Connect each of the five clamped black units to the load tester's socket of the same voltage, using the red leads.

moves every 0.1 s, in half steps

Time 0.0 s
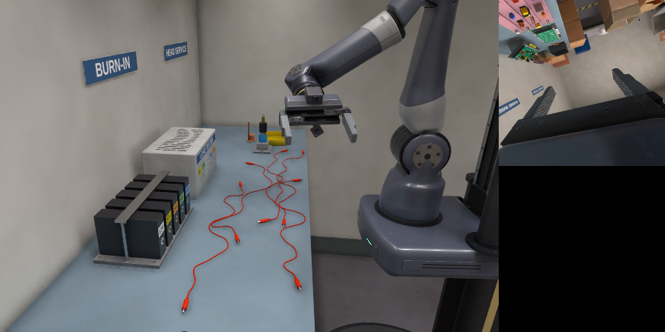C521 R534552416504529404600496503110e597482466

R501500502500500500460
R498506520504498502460
R495514546511494507460
R490524574516490513460
R488530594520486514460
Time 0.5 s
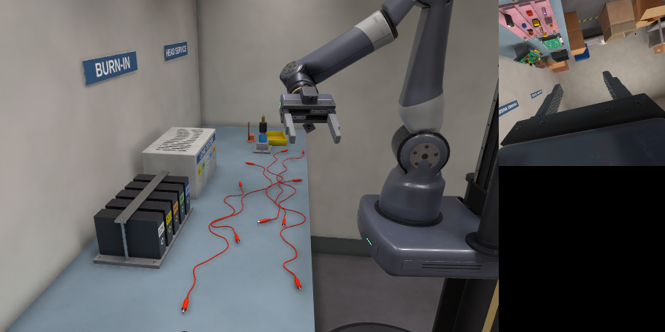C521 R533555425506536407600501507078e595482467

R487534605523484515460
R487536608524484516460
R485536607525486518465
R485536607525486518500
R487536608524484516500
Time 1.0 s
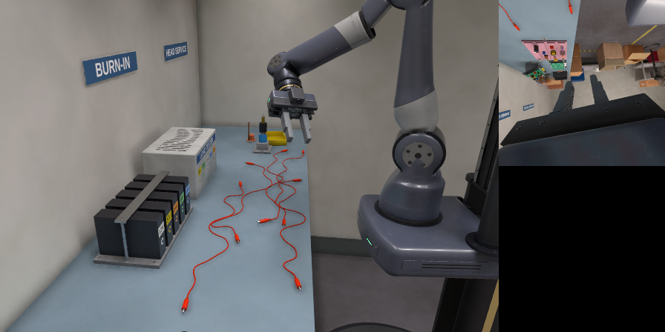C521 R529565457511559420596514524028e586483473

R485534607524484516500
R482536609525484518500
R484536608525486518500
R485534609525486518500
R484534608525484518500
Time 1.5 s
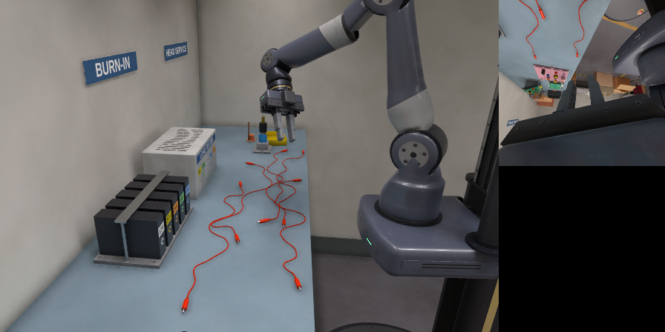C521 R524575487510577437589522541025e579486482

R482534609526484515500
R482534609526486515500
R482534609525486518500
R481534611525484518500
R481534611525484518500
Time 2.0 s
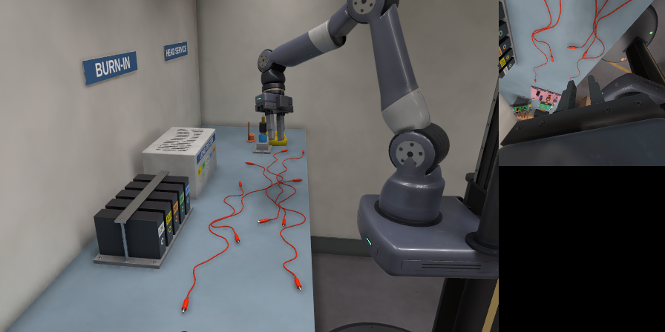C521 R519584517505590457578523558025e573491492

R481532611525486518500
R481532608525486518500
R481532608525484518500
R480532609525484518500
R480530609525486518500
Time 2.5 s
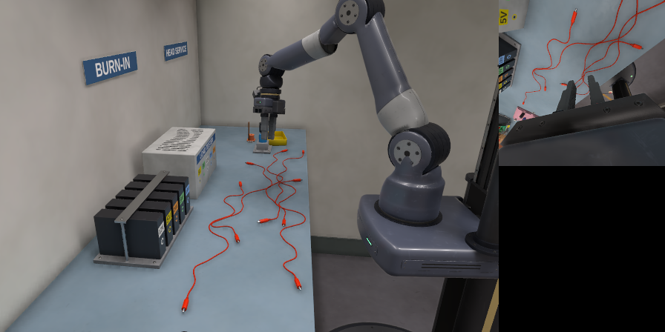C521 R514593547494597478566520573025e569497503

R480532609525486518500
R480534609527486519500
R480538606527486519500
R480538603525486518500
R479540602525484518500
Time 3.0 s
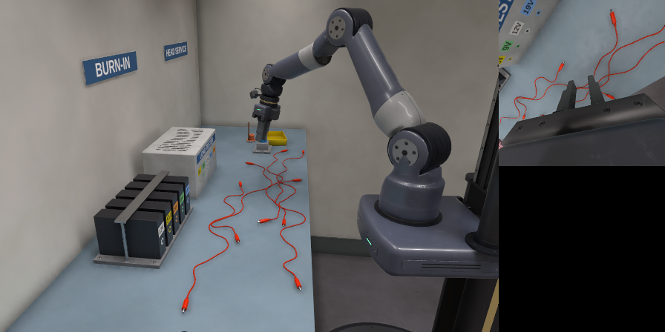C521 R509603576479598499552512585025e566506515

R479544602525484518500
R479548599525486518500
R481550595525488518500
R482546581520490514500
R488538563
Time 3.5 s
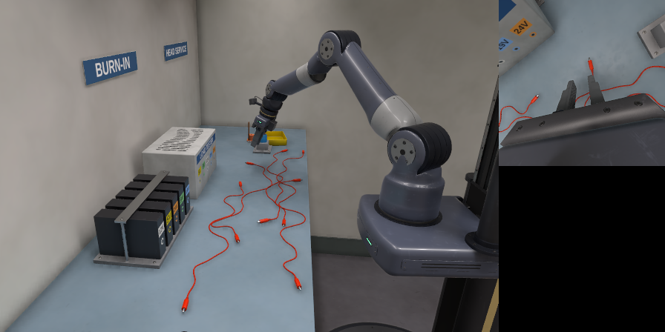C521 R504616601465593515541501591025e564520529

R491524539505498503500
R497508515
hold
hold
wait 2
R500498497
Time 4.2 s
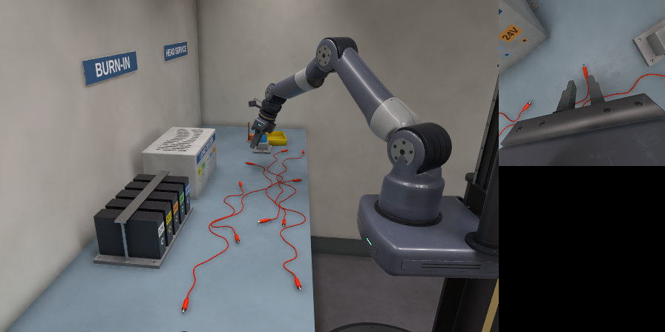C521 R504618605465592516541500591025e563524532

R500496497
R500496497
hold
hold
R500502497
R498518501500502500500
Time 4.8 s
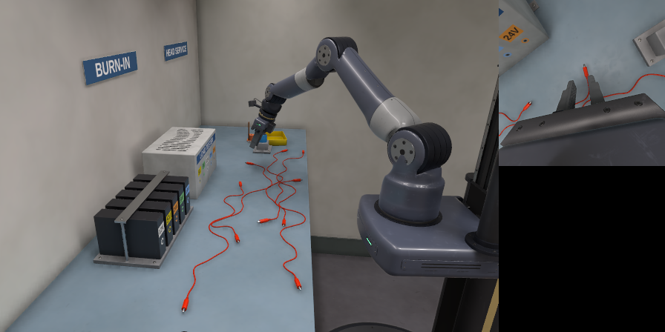C521 R503618604464592516541500591025e563524532

R494538505
R491554511500502500500
R489562512500504500500
R492554509
R494542505500502500500
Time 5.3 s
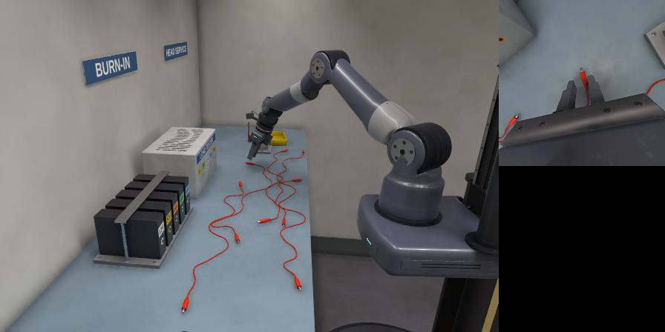C521 R501632607465592516543500590025e560535536

R497520503
R500504500
hold
R502498499
R502500499
R502510499
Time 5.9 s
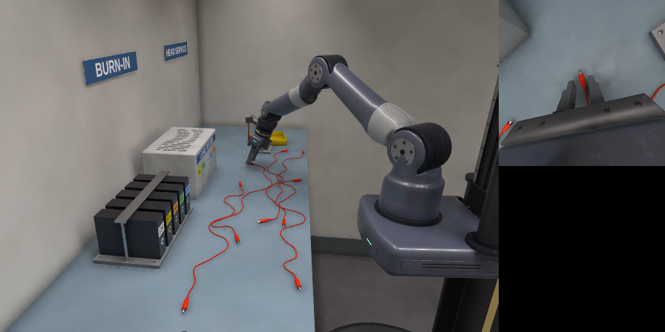C521 R500635608465592517543500590025e559537537

R501520502
R501514502
hold
hold
R500498497498500501475
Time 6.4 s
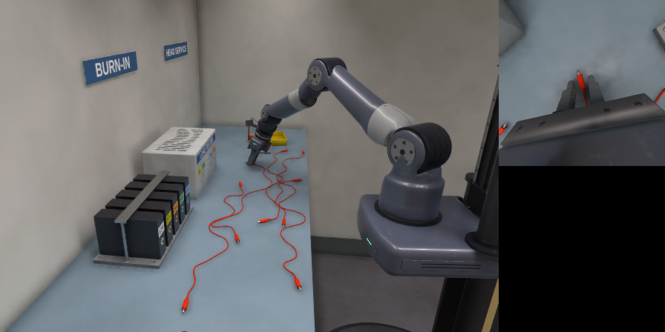C521 R500638608465592516543500590025e559539538

hold
R502498499
hold
hold
hold
hold
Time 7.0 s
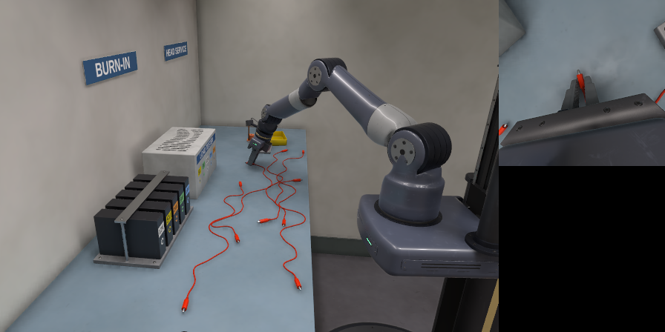C521 R500638608465592516543501590010e559539538

hold
hold
hold
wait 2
R498468491500496500500
R493438482500490500500
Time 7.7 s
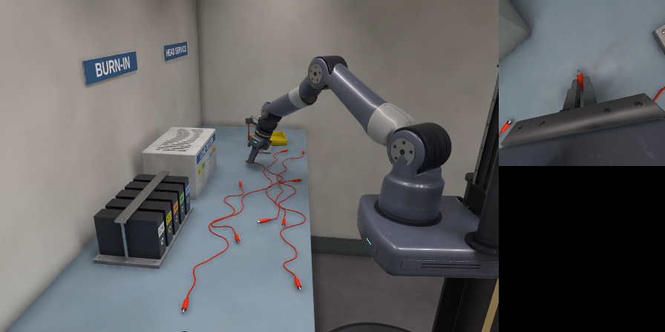C521 R500634607464592515541501591009e559538537

R485424460502484499500
R475430437500478500500
R463444416500476500500
R458470404500476500500
R454490405500476500500
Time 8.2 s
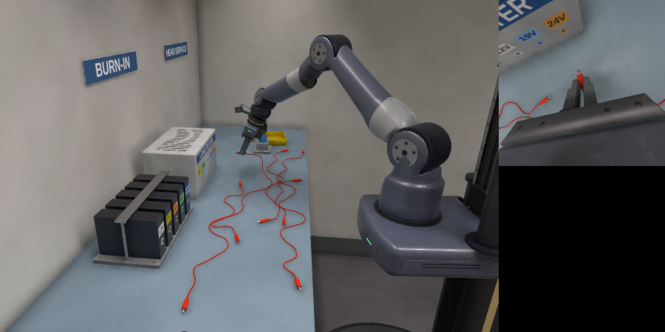C521 R491620587462592508521500598009e558523527

R453500417500480500500
R455510444498488501500
R462516474498494501500
R479512494
hold
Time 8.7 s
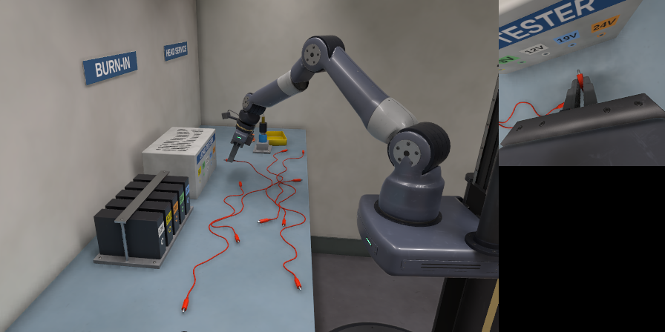C521 R481623577462592504513501599009e552523522

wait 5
R503498500
hold
hold
hold
R479506502
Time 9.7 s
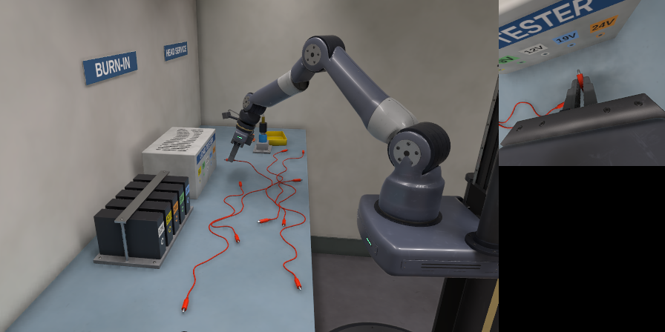C521 R482623577461592505513501599009e552523522

R455516506
R453520503
R463512503500498500500
R480504501
hold
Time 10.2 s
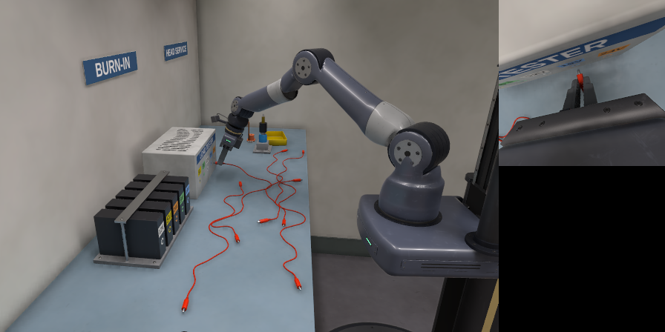C521 R472627578462592504512501599009e546532524

hold
hold
R497498500
R492498499
R489498499
R489498499
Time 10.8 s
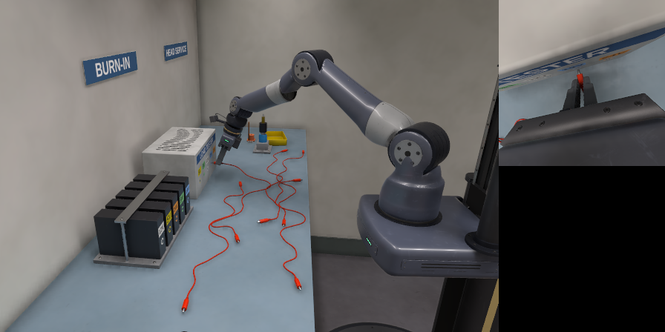C521 R470627579462592504512501599009e545533524

R489498499
R489498499
R484498500
R481498503
R481498503
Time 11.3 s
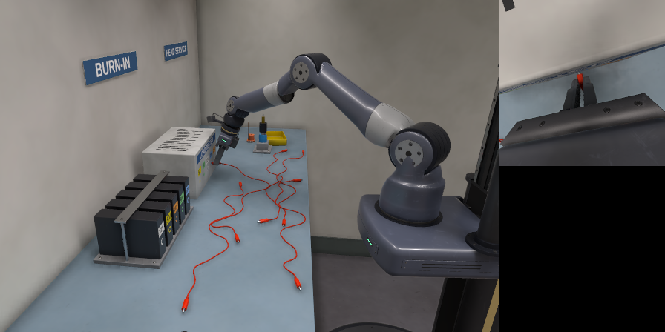C521 R468627578463593503512501599009e544535524

R480498504503502503500
hold
hold
R483498504
R480498504
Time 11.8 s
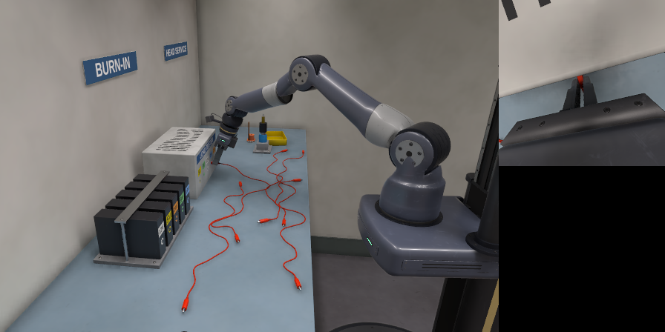C521 R467627579464593503512501599009e543536524

R477498504
hold
hold
R491500502
R503500500
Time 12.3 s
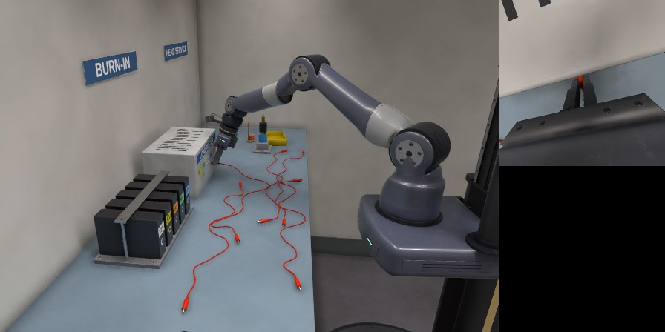C521 R467627579464593504513501599009e543536524

R504500499
hold
hold
R502500499500500500516
hold
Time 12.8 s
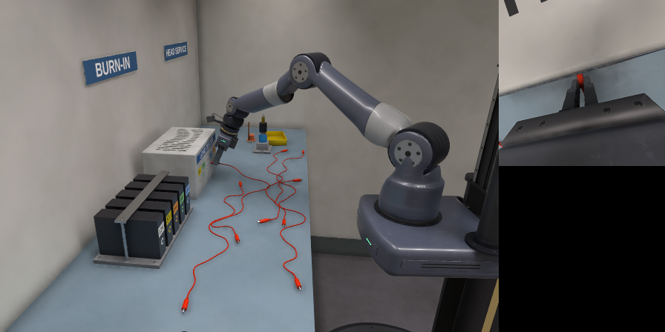C521 R467627579462592505513500599011e544535524

hold
hold
hold
hold
R522476495500492500500
R542456485500484500500
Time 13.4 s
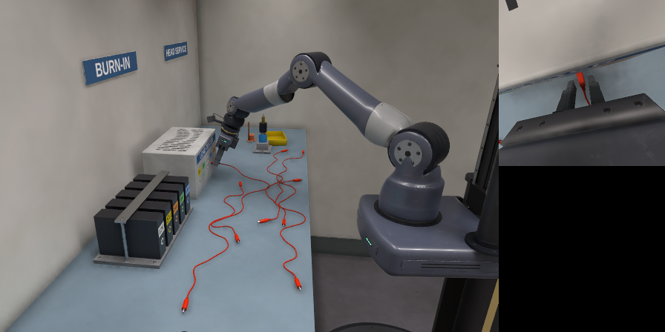C521 R468627578462592504512501599025e545533524

R548454467500474500500
R544464447500466500500
R530476430500462500500
R519488421499462498500
R513498416499462498500
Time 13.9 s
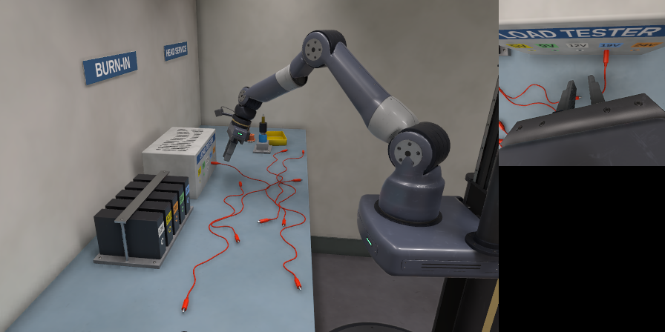C521 R479617563463592492479500598025e551518518

R508500417500462500500
R508500417500462500500
R510500418499462498500
R510500418499462498500
R511500417500462500500
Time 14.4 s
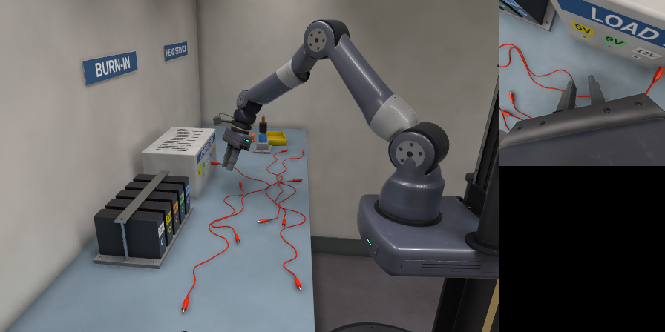C521 R481618540468593479446500584025e551512510

R510500416500462500500
R508500417500462500500
R510502418500462500500
R512502419499462498500
R511500420499462498500
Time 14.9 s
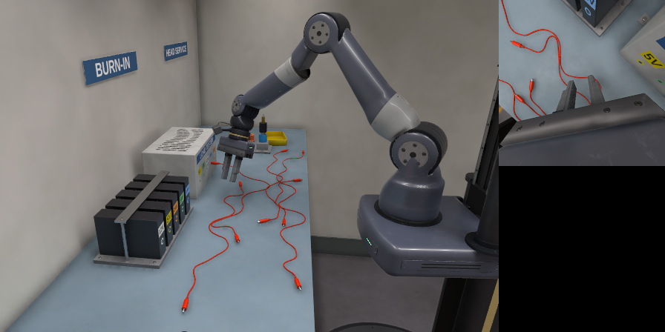C521 R484618518478593470419500559025e549508501

R511500420500462500500
R512500419500462500500
R512500419500462500500
R511500420500462500500
R511502420498462501500
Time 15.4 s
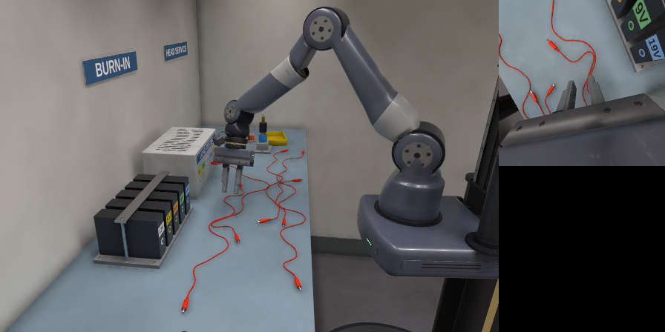C521 R486619495490593464403500526025e547506491

R512502422498464501500
R512504422500464500500
R511512423500462500500
R512522427500462500500
R514530439499470498500
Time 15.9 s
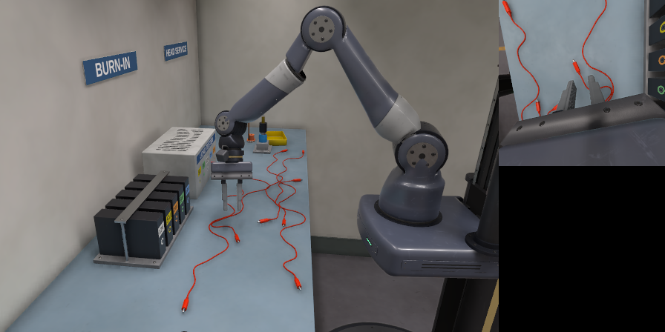C521 R489622474503593463401500490025e543506481

R511534454499480498500
R508522475500490500500
hold
R501498502
R501498502498500501500
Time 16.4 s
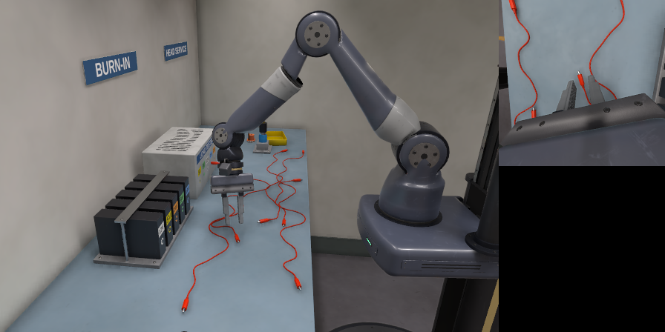C521 R491627467507593464402500481025e540508478

hold
hold
R504516502500498500500
R507532502500496500500
R510538502
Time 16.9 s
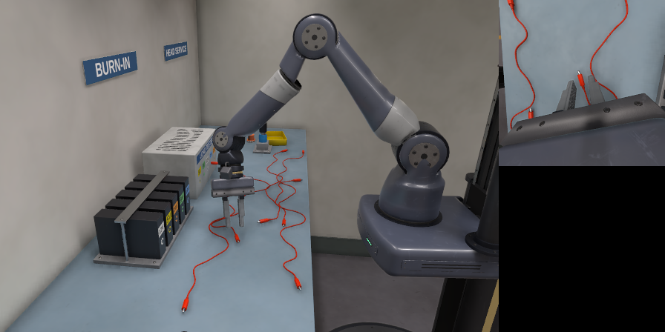C521 R491631467508593463402500479025e538510479

R510532502500498500500
R504518502
hold
hold
hold
R501506502
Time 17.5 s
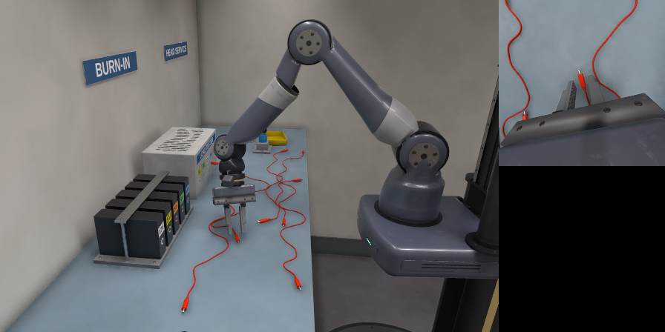C521 R492635468508593463402500478025e536513480

R501514502
R500514500
R500510500
hold
R503502500
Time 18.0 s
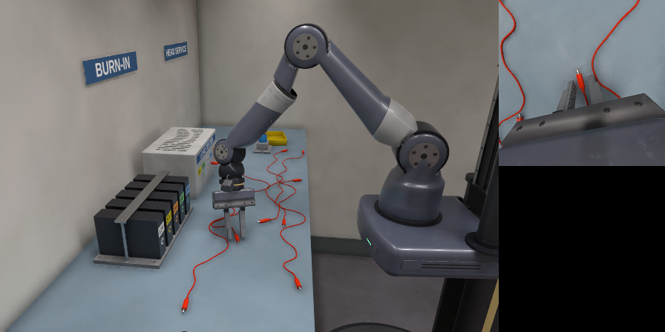C521 R492638468508593463402500478025e534515480

R503500500500500500475
hold
hold
hold
hold
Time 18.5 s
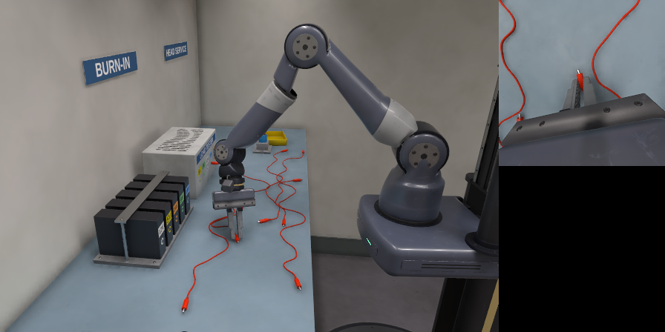C521 R492639468508593463402500478009e534515480

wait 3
R498482504500508500500
R496468508500518500500
R496466508500528500500
R497472505500534500500
R495476507500536500500
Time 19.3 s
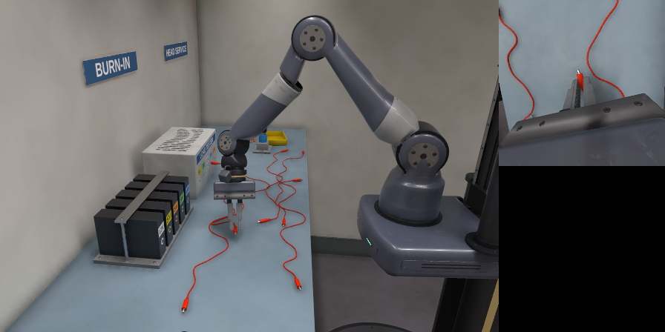C521 R491632469501593462400500497009e539510481

R494476508500536500500
R493476511500536500500
R493478514501536502500
R493480516501536502500
R493480516500536500500
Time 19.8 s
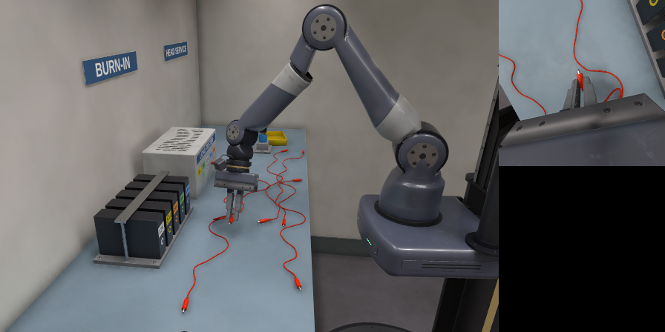C521 R489626472488593465405500532009e545505481

R491482518500536500500
R490484519500536500500
R491486521500536500500
R492488522500536500500
R491490523500536500500
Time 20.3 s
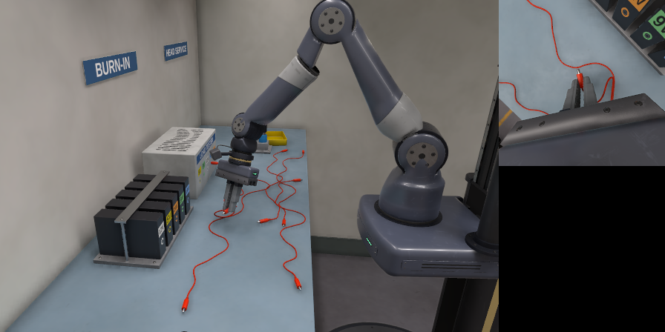C521 R486623477478593470420500560009e549501481

R489492525500536500500
R489494525502536499500
R491494526502536499500
R491494526500536500500
R491496526500536500500
